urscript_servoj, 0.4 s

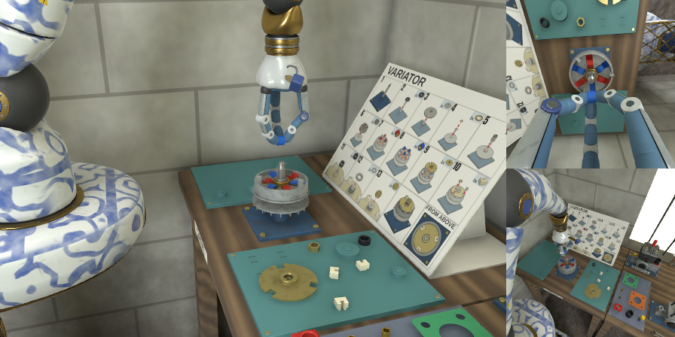R joints 10 24 26 106 -14 53 -124, 491 75 978, 0 -1 -100, -83 56 -1, 8, tips 0 -12 147, 15 7 147, -6 4 146. Torso joints 544. Base. Camera 205 -702 1265, 26 88 -40, 96 -29 0
servoj([0.1806, 0.4257, 0.4462, 1.8484, -0.2389, 0.9225, -2.1706])
rq_move(240)
set_thumb([0.000, -0.012, 0.147])
set_index([0.015, 0.007, 0.147])
set_middle([-0.006, 0.004, 0.146])
set_torso([0.544])
set_base([0.000, 0.000, 0.0000])

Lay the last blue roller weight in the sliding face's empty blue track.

servoj([0.1560, 0.4889, 0.4534, 1.8980, -0.2921, 0.8192, -2.2090])
rq_move(255)
set_thumb([0.001, -0.002, 0.142])
set_index([0.004, -0.003, 0.140])
set_middle([-0.003, 0.001, 0.144])
set_base([0.000, 0.000, 0.0001])
